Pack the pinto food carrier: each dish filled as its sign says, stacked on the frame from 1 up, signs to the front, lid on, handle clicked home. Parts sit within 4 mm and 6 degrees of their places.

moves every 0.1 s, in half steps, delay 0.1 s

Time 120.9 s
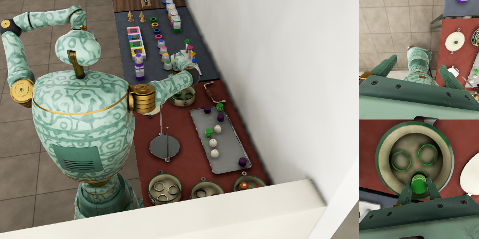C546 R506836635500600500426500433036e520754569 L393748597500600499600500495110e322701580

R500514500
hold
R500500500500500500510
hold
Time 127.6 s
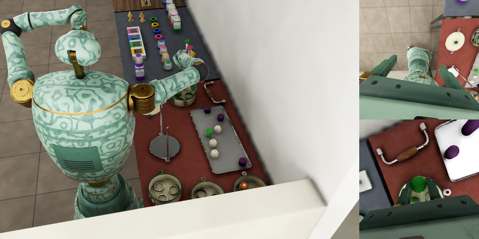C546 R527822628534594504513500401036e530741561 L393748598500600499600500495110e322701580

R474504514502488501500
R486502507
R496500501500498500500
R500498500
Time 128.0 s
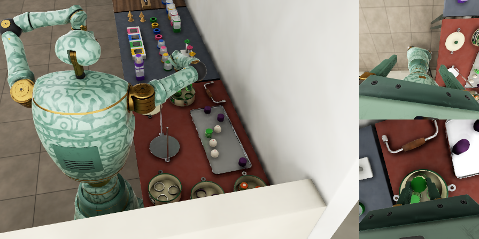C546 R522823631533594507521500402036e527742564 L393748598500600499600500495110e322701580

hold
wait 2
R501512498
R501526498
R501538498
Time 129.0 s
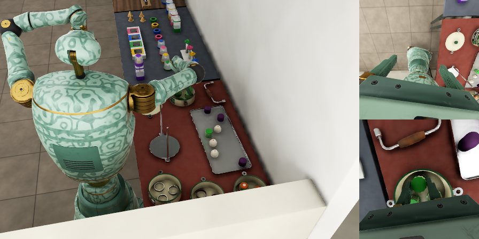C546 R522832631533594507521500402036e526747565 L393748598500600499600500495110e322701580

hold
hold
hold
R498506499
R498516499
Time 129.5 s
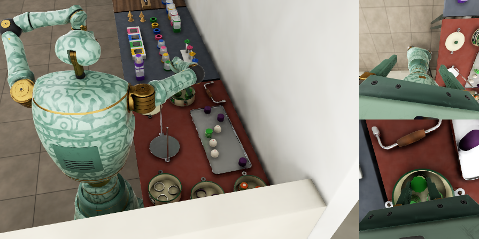C546 R523834630533594507521500402036e525748565 L393748598500600499600500495110e322701580

R498518499
R498514499
R500506500
R501502498501500498510
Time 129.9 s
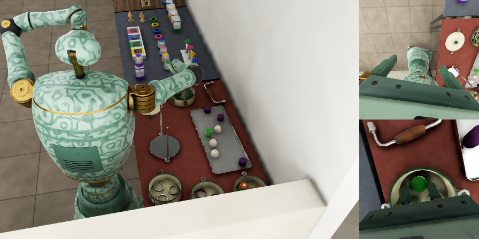C546 R522837630533594507521500402036e524750566 L393748598500600499600500495110e322701580

hold
R500498500500500500500
R500498500
hold
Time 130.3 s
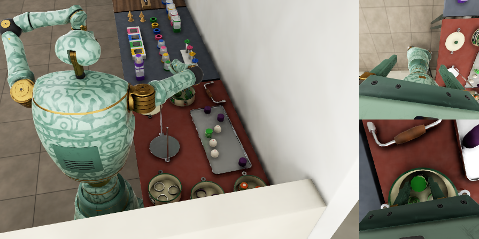C546 R522837630533594507521500402046e524750566 L393748598500600499600500495110e322701580

hold
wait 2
R501474498
R503452495500502500507
R520446478500510500500
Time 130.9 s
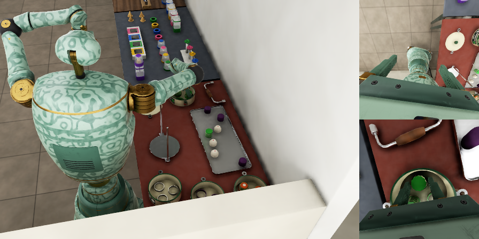C546 R522834630533594507521500402047e525749566 L393748598500600499600500495110e322701580

R537454460500520500500
R546472450500530500500
R546490450500536500500
R543500453500538500500
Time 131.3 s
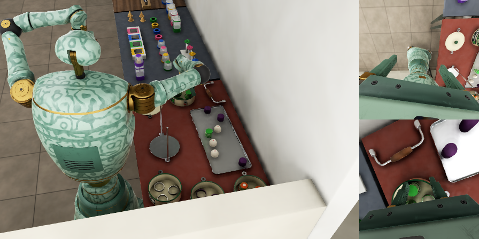C546 R530826622534594502504500400053e531743559 L393748597500600499600500495110e322701580

R541502455499538502500
R538502458499538502500
R537502460498538499500
R535502460498538499500
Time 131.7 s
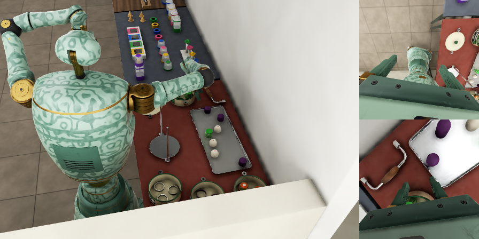C546 R539827613533594492476500403053e535743553 L393748597500600499600500495110e322701580

R533502461500538500500
R533500461500538500500
R533502461500538500500
R533502461500538500500
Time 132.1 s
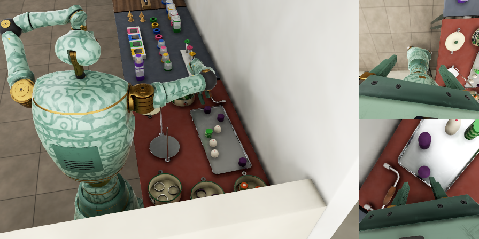C546 R546827605529594483449500414053e538744549 L393748597500600499600500495110e322701580

R533502461500538500500
R535500462500538500500
R535502460500536500500
R538502456500538500500
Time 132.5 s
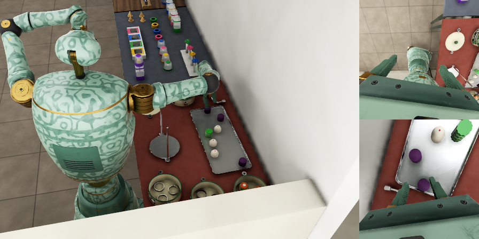C546 R554828596523594475427500432053e540744544 L393748598500600499600500495110e322701580

R538502456500538500500
R539502454500536500500
R540502457500532500500
R532502465500522500500
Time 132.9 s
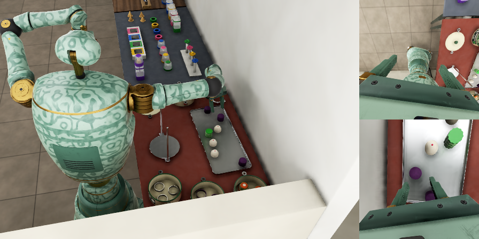C546 R562828587516594470411500454053e543745539 L393748598500600499600500495110e322701580

R521502476500514500500
R509500488
hold
hold
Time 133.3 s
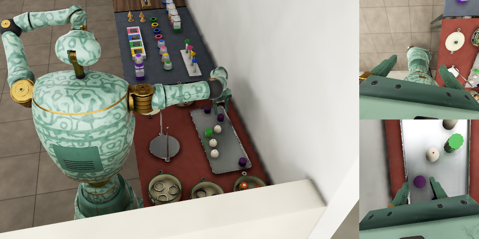C546 R566829582513594469407500462053e544745536 L393748598500600499600500495110e322701580

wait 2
R500520500
R499540502498502499500
R499542502
R499530502
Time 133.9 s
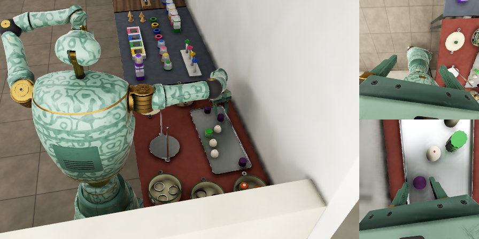C546 R566833582513594468407500463053e543747538 L393748597500600499600500495110e322701580

R500516500
hold
hold
R501498498500500500477
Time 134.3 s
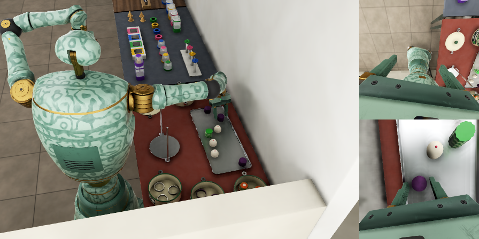C546 R566837583513594468407500463053e542749540 L393748597500600499600500495110e322701580

hold
hold
hold
hold
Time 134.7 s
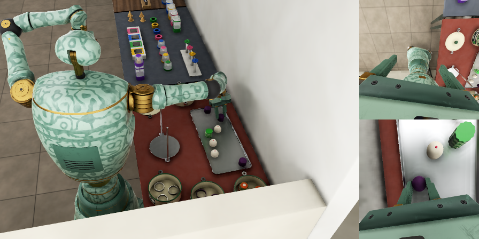C546 R566837583513594468407500463033e542749540 L393748597500600499600500495110e322701580

hold
R500476500
R496448499
R474426497
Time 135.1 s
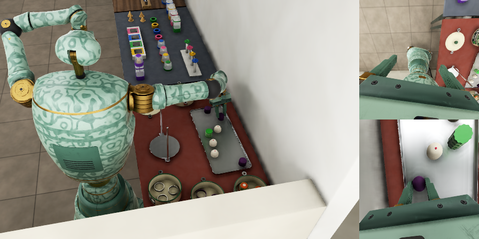C546 R567834583513594468407500463031e542748539 L393748598500600499600500495110e322701580

R450418493
R428422491
R416430490
R408438488
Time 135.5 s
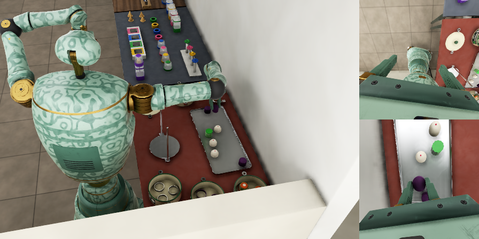C546 R555818582513594468407501463031e545741531 L393748597500600499600500495110e322701580

R406440488e503482488
R404440489e501482498
R404440489e500480506
R404440489e496484514
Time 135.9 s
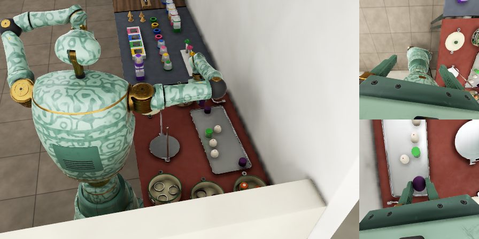C546 R535805580513594469407501463031e546738528 L393748597500600499600500495110e322700580

R404438489498500501500
R404438487
R404440487
R404440489
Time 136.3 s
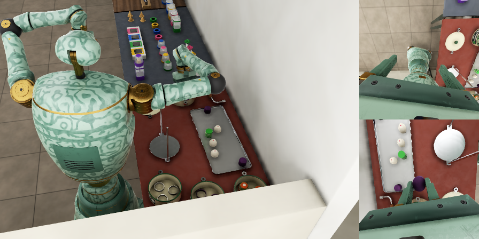C546 R515792578513594468407501463031e545734532 L393748597500600499600500495110e322701580

R404440489
R404440489
R406440488
R410444489
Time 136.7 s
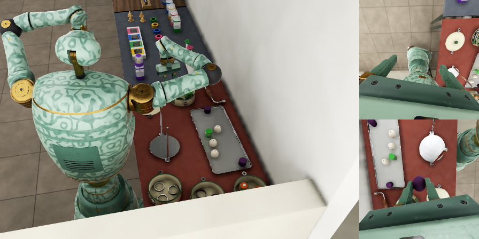C546 R495779576513594468407501463031e541730542 L393748597500600499600500495110e322701580

R420450489
R440462493
R462476494
R482488497
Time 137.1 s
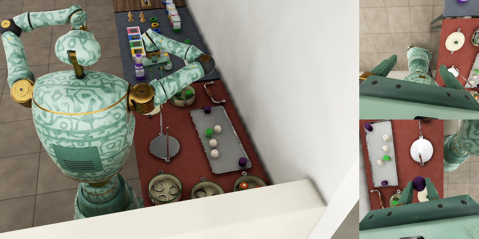C546 R480770575513594468407500463031e535725553 L393748598500600499600500495110e322701580

R492496498
hold
hold
hold
B500500497
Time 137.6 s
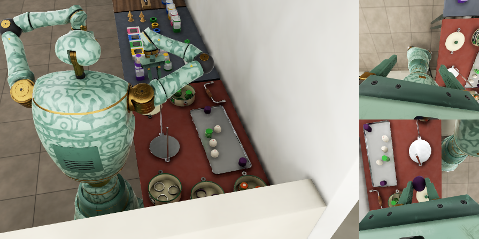C546 R478769574512594468407500463031e534725554 L393748598500600499600500495110e322701580

B500501491
B500502483
B500502476
B500503470
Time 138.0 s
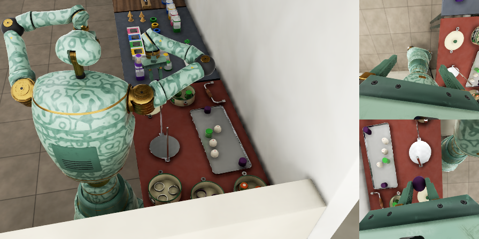C546 R481769572511594467406499466031e535725551 L396748598500600499600500491110e324701583

B500504464
B500504458
B500504452
B500505446
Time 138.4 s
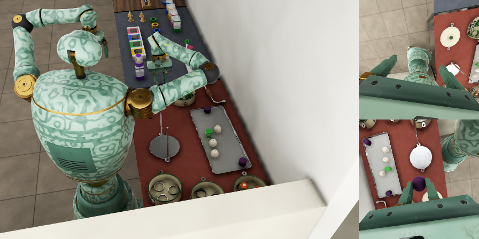C546 R487769563507594466403499477031e538725538 L406748599500600499598500480110e332701591

B500506441
B501507436
B501507432
B500507428
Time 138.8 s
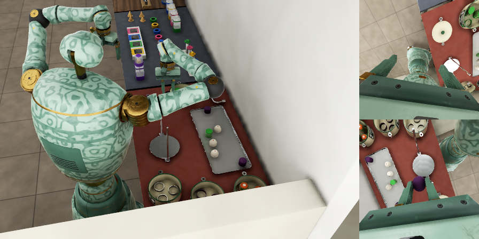C546 R495769549501594466400499495031e541725515 L422748598500600499593500463110e347701603

B500507424
B501508421
B501508419
B500508417
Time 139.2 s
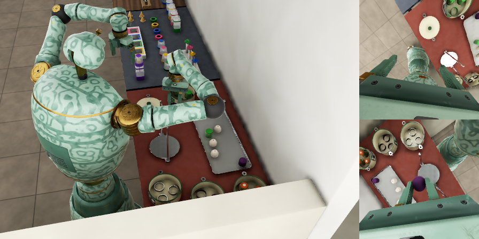C546 R502769528493594466402499518031e539725485 L442748593500600499582500442110e370701615

B500508415
B501508414
B501508414
B501509415
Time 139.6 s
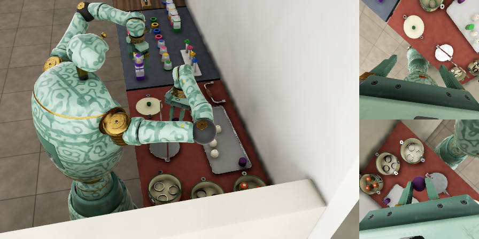C546 R503769504485594469410499543031e528725454 L462748582500600499565500424110e397701621

B500509416
B500508417
B500507419
B501508421
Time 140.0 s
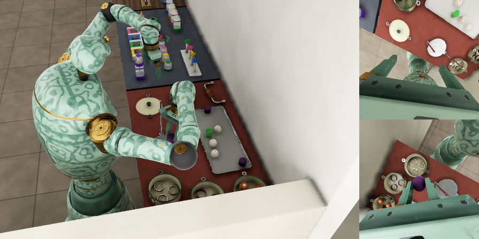C546 R498769481478594474423499564031e510725426 L477748567499600500543500410110e425701621

B501508424
B501507428
R498498499498498499500 B500506432
B500506436
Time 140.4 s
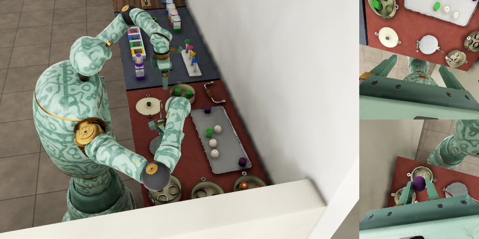C546 R490769462472594479439499579031e488725405 L488748550499600500522500403110e450701614

R498500499500500500500 B500506441
B500505447
R499498502 B500505453
B500504458
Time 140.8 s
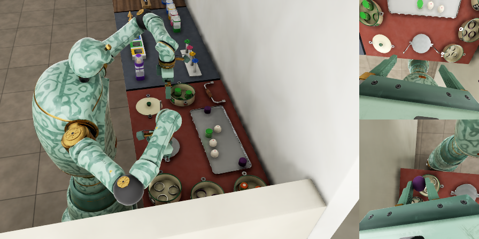C546 R480769448469594484453500588031e468725393 L494748536499600500505500400110e468701605

B500504464
B500503470
B500502477
B500501484
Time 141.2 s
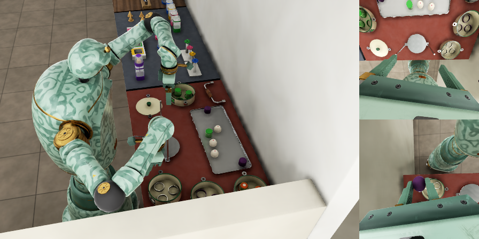C546 R473769442468594487462500593031e455725387 L496748527499600500495500400110e478701598

B500501491
hold
hold
hold
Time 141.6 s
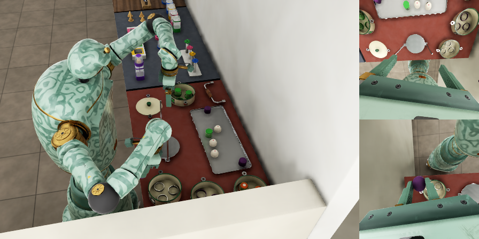C546 R472769440468594488465500593031e451725385 L496748525499600500493500400110e481701596

hold
R514512502500498500500
R534528503500494500500
R555546504500488500500
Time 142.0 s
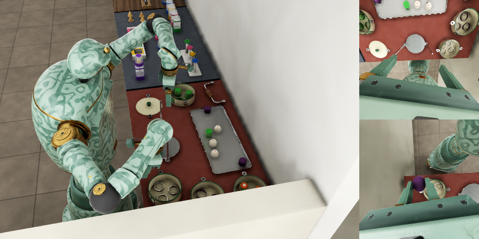C546 R474771440468594488463500593031e451725386 L496748525499600500493500400110e481701596

R571556506500484500500
R577562506501480498500
R579564506501478498500
R579566506501476498500
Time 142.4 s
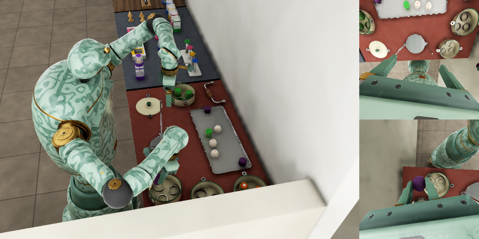C546 R489783441469594484452499588031e460728392 L496748525499600500493500400110e481701596

R581566507501474498500
R581566505499474498500
R581566505499474498500
R581566505501474498500
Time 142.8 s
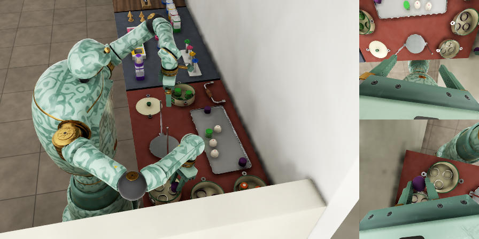C546 R506798442472594478437499578031e470732402 L496748525499600500493500400110e481701596

R581564507501476496500
R581564507501476496500
R581564507501478498500
R575560507501482498500
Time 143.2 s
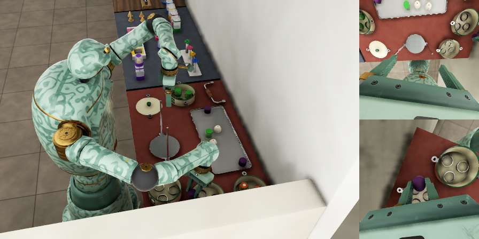C546 R523812444477594474424499565031e478739414 L496748525499600500493500400110e481701596

R564552506501484498500
R547536504
R528520503501494496500
R514508502
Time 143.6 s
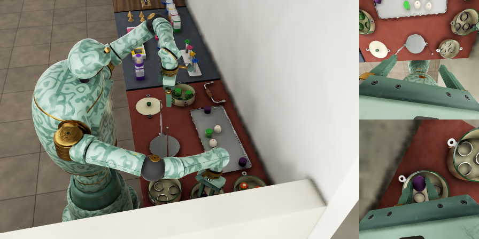C546 R535822444479594472419499558031e483747429 L496748525499600500493500400110e481701596

R504502501
R500500500
hold
hold
hold
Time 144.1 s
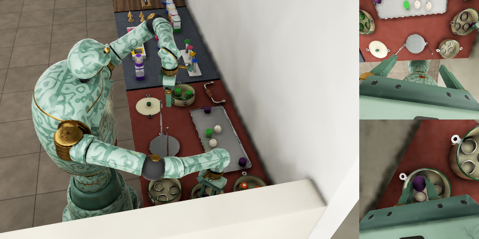C546 R536823445480594472418500557031e484748431 L496748525499600500493500400110e481701596

hold
R498498499
hold
R498498499
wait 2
R498516499
R496532501
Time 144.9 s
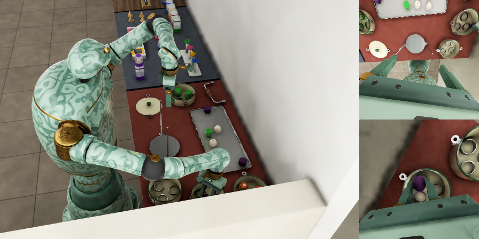C546 R536823445480594472418500557031e484748431 L496748525499600500493500400110e481701596

R496544501
R498546501
R498542501
R498530501
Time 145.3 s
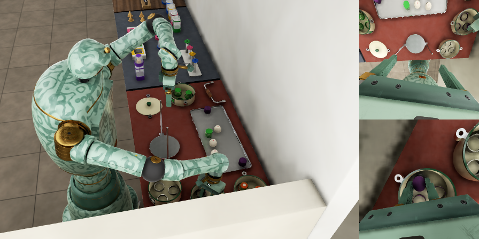C546 R535832445480594472418500557031e483753433 L496748525499600500493500400110e481701596

R500522500
R500516500
R500508500
R500502500498500499515
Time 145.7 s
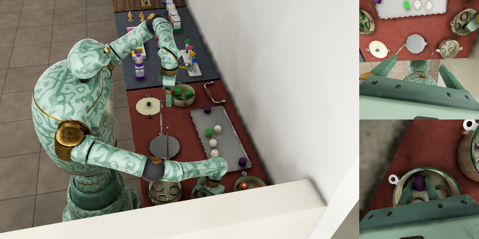C546 R535837445480594472418500557031e483757436 L496748525499600500493500400110e481701596

hold
R498498499500500500500
hold
hold
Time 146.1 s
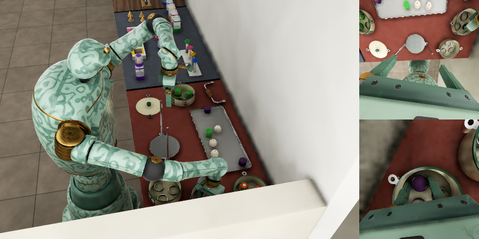C546 R535838445480594472418500557046e483758436 L496748525499600500493500400110e481701596

hold
R500484500500500500507 L511518507500498500460
R499468502 L523540516500494500460
R499454502 L537562524500488500461
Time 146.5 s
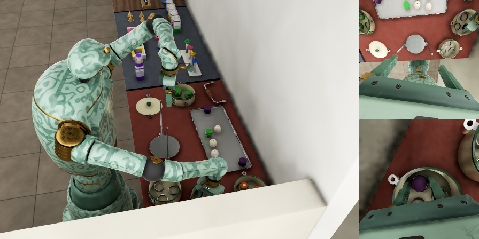C546 R535837445480594472418500557053e483757436 L497750526499600500493500400093e481702597

R498450501 L546576529500486500500
R498458499 L552584530500484500500
R498474499 L554586531501480498500
R498488499 L554586533501478498500
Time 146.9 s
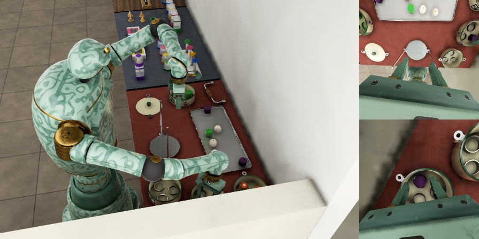C546 R535827445481594472418500557053e483750431 L507765531499600500503500400054e484711600

L554586533501478498500
R500498500 L554586533501478498500
L554586533501476498500
L554584533501476498500
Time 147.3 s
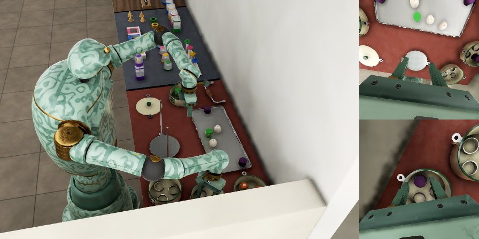C546 R535826445480594472418500557053e483749431 L519784538499600500520500402054e486722603

L554584531501478498500
L554584531501478498500
L554586531501478498500
L556586531501480498500
